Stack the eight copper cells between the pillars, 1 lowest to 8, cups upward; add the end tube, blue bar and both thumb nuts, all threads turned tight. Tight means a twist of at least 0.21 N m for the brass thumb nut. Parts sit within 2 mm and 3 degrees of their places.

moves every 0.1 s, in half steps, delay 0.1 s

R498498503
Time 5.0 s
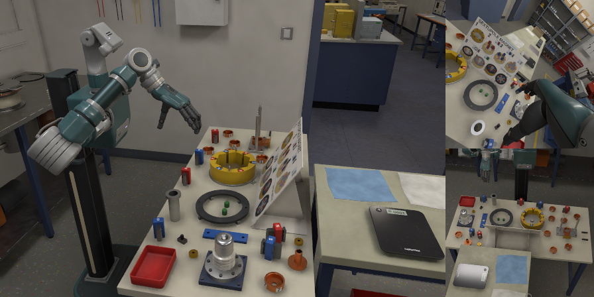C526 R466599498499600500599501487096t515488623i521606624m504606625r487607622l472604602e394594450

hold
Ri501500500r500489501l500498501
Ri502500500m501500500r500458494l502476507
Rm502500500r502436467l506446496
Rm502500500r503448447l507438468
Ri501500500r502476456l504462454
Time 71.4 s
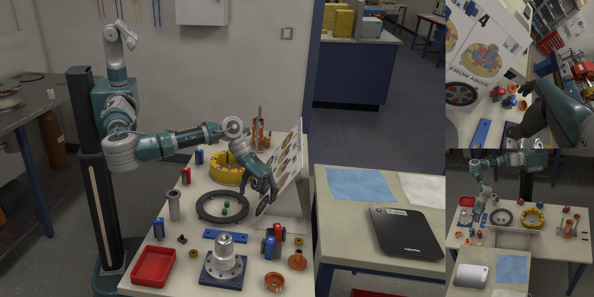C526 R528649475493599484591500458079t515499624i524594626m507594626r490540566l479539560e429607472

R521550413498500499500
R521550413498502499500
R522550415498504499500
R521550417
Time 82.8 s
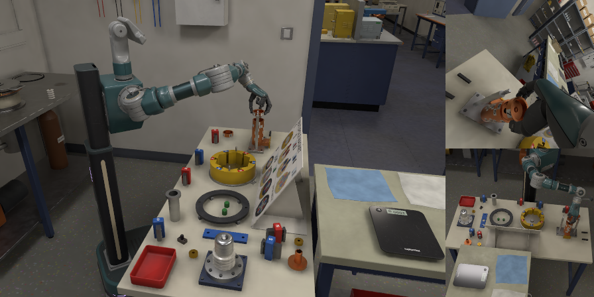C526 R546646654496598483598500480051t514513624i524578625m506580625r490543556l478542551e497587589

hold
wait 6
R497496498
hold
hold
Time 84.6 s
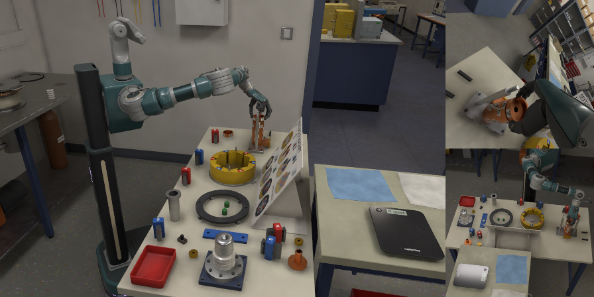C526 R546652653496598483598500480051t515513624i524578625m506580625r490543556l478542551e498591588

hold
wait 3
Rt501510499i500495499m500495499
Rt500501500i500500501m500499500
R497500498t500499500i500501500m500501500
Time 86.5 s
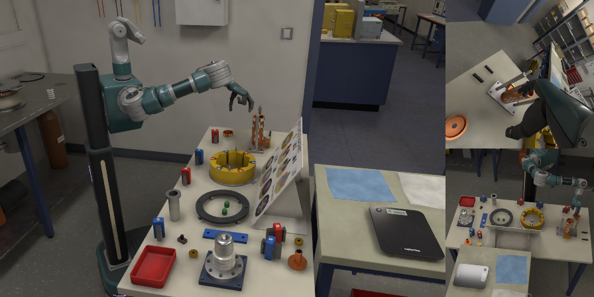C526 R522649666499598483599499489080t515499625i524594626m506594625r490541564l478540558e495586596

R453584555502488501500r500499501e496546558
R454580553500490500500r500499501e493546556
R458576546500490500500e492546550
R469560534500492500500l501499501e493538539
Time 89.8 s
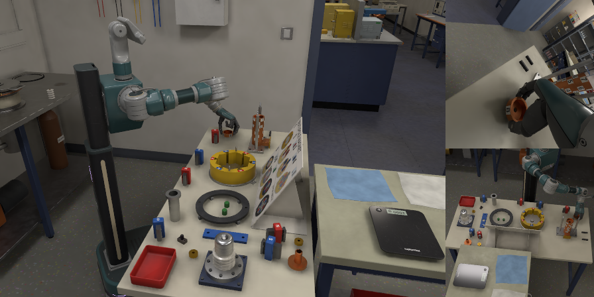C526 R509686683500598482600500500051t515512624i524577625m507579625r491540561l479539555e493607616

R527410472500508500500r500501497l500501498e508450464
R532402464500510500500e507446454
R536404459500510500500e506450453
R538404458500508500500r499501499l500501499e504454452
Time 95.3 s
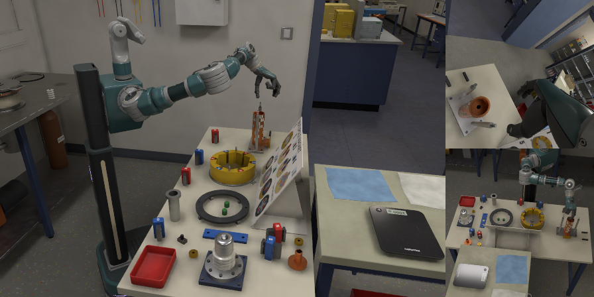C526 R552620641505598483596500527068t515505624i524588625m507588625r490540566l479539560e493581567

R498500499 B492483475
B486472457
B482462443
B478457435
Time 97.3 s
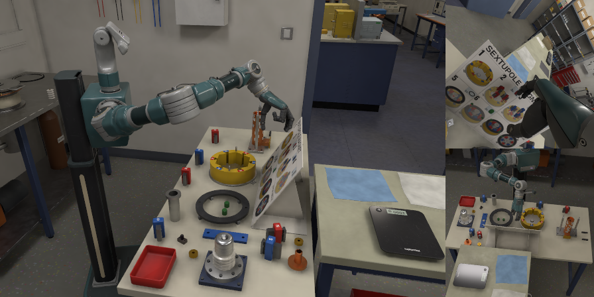C526 R549620547499598483600500493068t515505624i524588625m507588625r490540566l479539560e469581497

R506480467500498500500
R512476440500494500500t500505500i500495500m500495500
R517478419500492500500t500505500i500495500m500495500
R520482404500492500500t500505500e476512457
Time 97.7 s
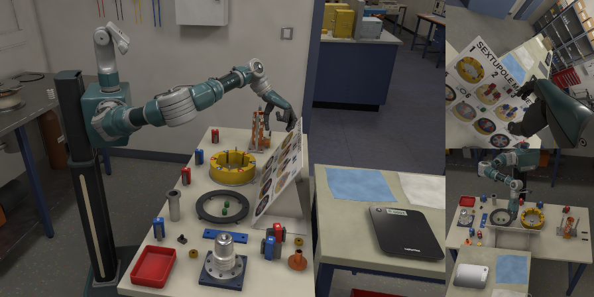C526 R551617538499598482600500496058t515510624i524582625m507583625r490540566l479539560e467581493

R522486398500492500500t500509500i499495500m500496500r500500499l500500499e477514460
R522488398500492500500t500501500i500499500m500498500r499500500l499500500e481516465
R520490400500492500500t500507499i499496499m500496499l500500499e483516471
R520492400500492500500t500498500i500501500m499500500r500500501l500500501
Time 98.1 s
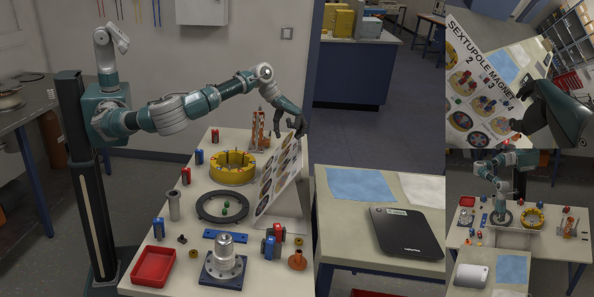C526 R556614515500598483600500502047t515516624i524578625m507579625r490540566l478539559e462584485

R520494400500492500500t500498500m500501500l501500500
R519500399500492500500
R519508399500490500500
R517518402500490500500e500518493
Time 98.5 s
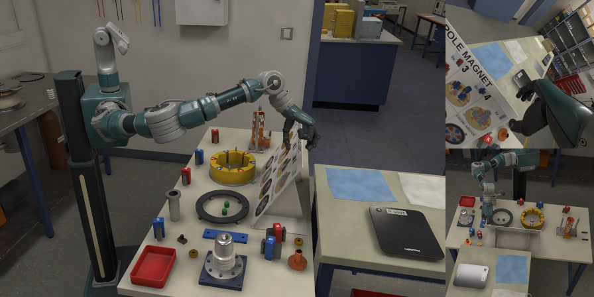C526 R561614493501598483600500508049t515515624i524579625m506579625r490540566l479539560e460588480

R514532410500488500500e503520495
R507552422501484498500e501532488
R501572435501480498500e497542483
R494584445498480499500
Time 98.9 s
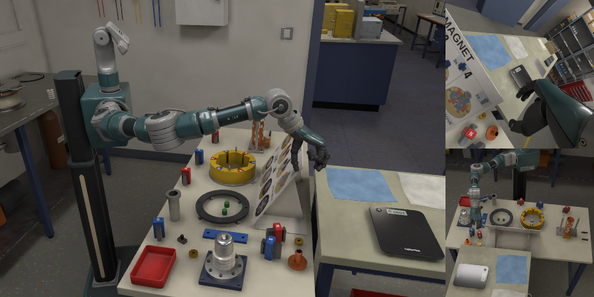C526 R564623474503599484598500518049t515515624i524579625m506579625r490540566l479539560e459593478

R489590453498482499500
R486592457500486500500
R485594455500488500500
R486594457501488498500
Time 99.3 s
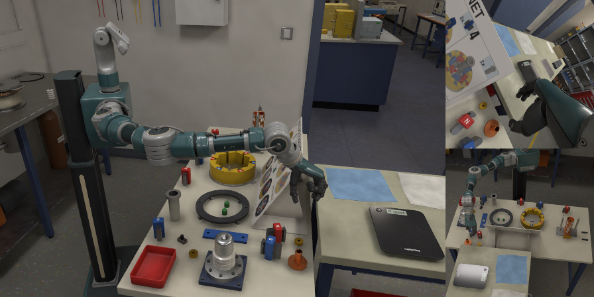C526 R562642463505598483596500530049t515515624i524579625m506579625r490540566l479539560e457602473

R485594458501488498500
R485592458500490500500e505540506
R486586464500492500500e512536511
R490564476500494500500
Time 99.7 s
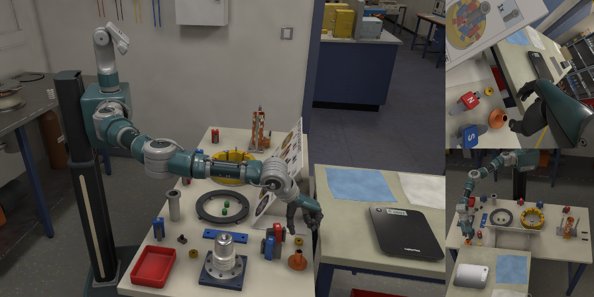C526 R560663453506598484593500537049t515515624i524579625m506579625r490540566l479539560e456612472

R492542487
R493520495500498500500
hold
hold
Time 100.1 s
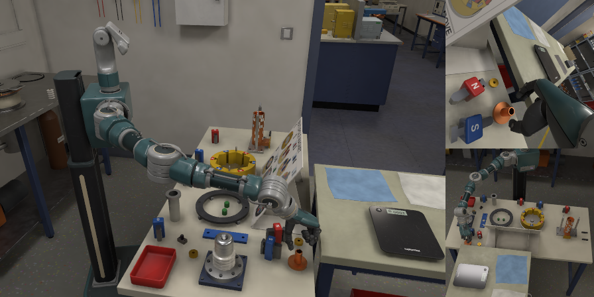C526 R559671450507598484592500539049t515515624i524579625m506579625r490540566l479539560e458616473

hold
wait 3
R495496507
hold
hold
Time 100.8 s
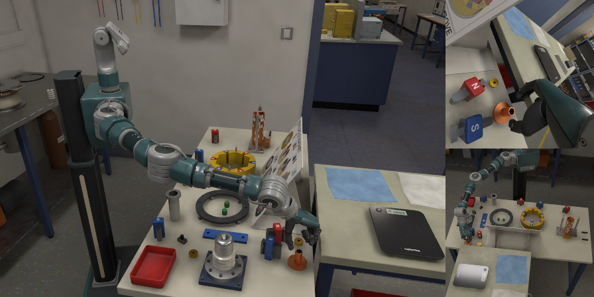C526 R559671450507598484592500539049t515515624i524579625m506579625r490540566l479539559e458616473

hold
R493516500t500506500i500495500m500495500
R492536497t500511500i500489500m500489500
R494542498t500512500i500488500m500488500
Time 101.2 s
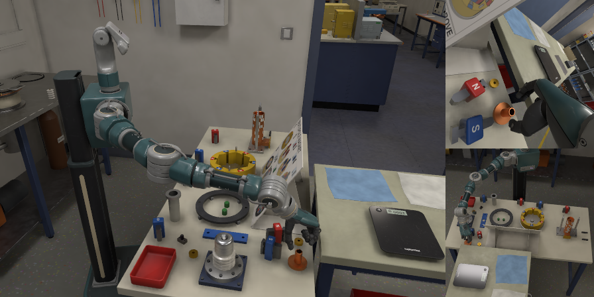C526 R559672450507598484592500539048t515515624i524578625m506579625r490540566l479539559e458617473

R496536502501500498500t500511500i500488500m500488500
R495522504t500510500i500495500m500493500
R493510503t500503500i500495500m500495500
Rt500500499i500499500m500500499
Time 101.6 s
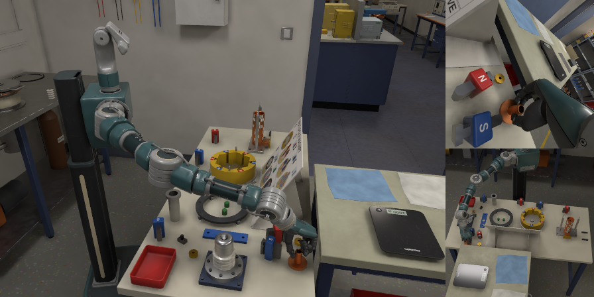C526 R559680449507599484592500539021t515528625i524564625m506564625r490540566l479539560e458621474

Rt501505498i500496499m500497499r500500498l500500499
Rt501512497i499494498m500495498r500500497l500500497
Rt501506498i499497499m500497499
Rt500507498i499497499m500496499r500500497l501500497
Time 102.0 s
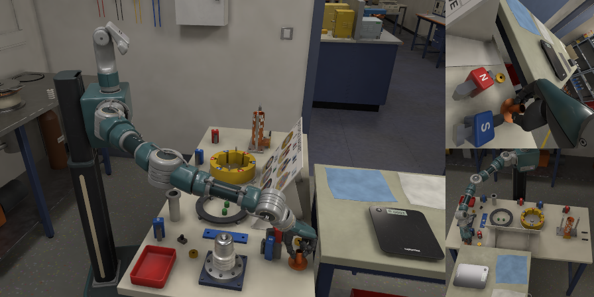C526 R559681450507598484592500539016t515531624i524561625m507563625r490540565l479539558e458621474

Rt501509498i500496499m499495498r500500497l501501498
Rt501511497i500495499m499494498l501501498
Rr500500497l500500498
R498494503t501513496i499494498m500493497l500500498
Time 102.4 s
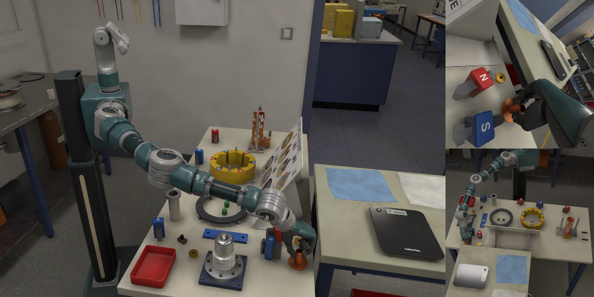C526 R559681450507598484592500539015t515531624i524560625m506562625r490540561l479540555e458621474

R498478503m500492497r500501497l500500498
R497454505t500513496i499494498l500501498
R493422507500502500500t500515495i499493498m500491497r500501498
R486398513t501517494i498492497l500501499
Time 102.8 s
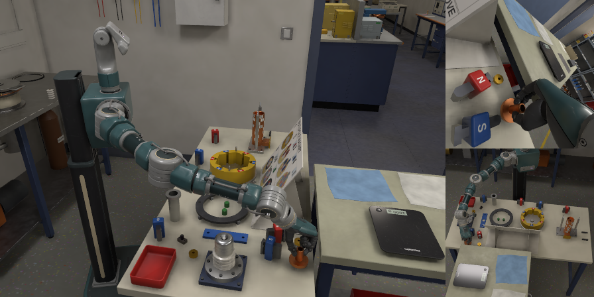C526 R559677450507599484592500539014t516532624i524559625m506562625r490540558l479540553e457619473

R480390522498502499500m500490496r499501499l500501499
R473394532498504499500t501518494e469452474
R466402539499506502500
R457408545500506500500r500501499
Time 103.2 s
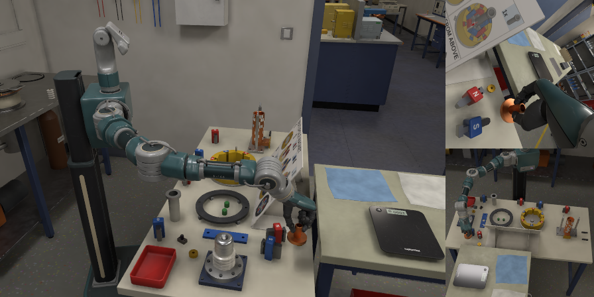C526 R555656454507598484593500538013t515532623i523559625m506562625r490541557l478542551e450610467

R450414551500504500500
R445418555500504500500
R447422563500504500500
R451428571500504500500
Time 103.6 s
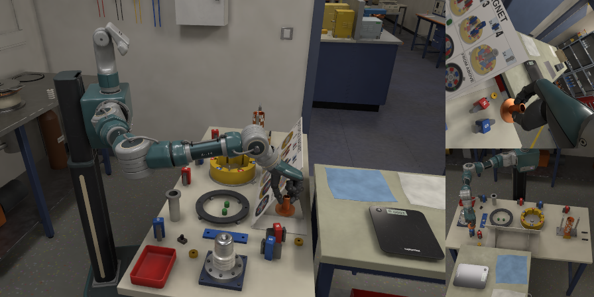C526 R546638464506598484594500534013t515532624i523559625m506562625r490542556l478542551e440605461

R458438583499504502500
R465450593499504502500e499484502
R478466602500504500500e512482508
R488480606500504500500e526484515
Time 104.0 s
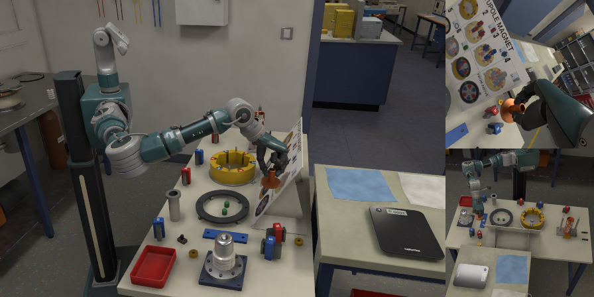C526 R537626481506598483595500532013t515532624i523559625m506562625r490542556l478542551e437603460

R497492610500504500500e536484522
R504498610500506500500e541478528
R507502609500506500500t500517495i499493498m499489495r500501499
R510504609500506500500
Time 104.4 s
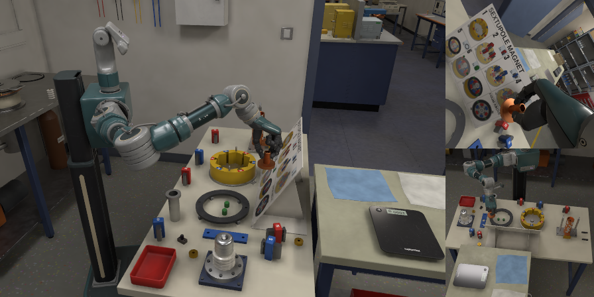C526 R537624504505598483596500528013t515532624i523559625m506562625r490542556l478542551e444599464

R513506608500506500500
R514506610501506498500
R514508610501506498500e555480557
R515506608501508498500t500515495m500490495e555478565
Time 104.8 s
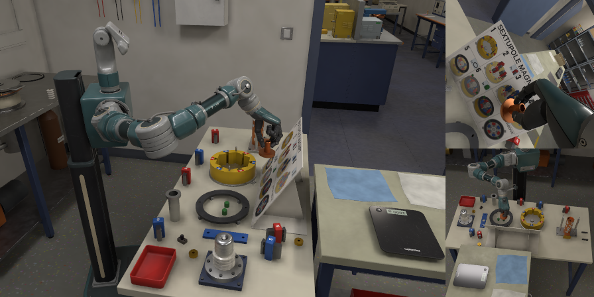C526 R540626527504598483597500524013t515532624i524559625m506562625r490543556l478542551e456595474

R515506608500508500500t499514495i499494498e555480572
R515506608498508499500m500490496e555484579
R515508608498510499500m500491496e550486583
R515508608501510498500e546490588
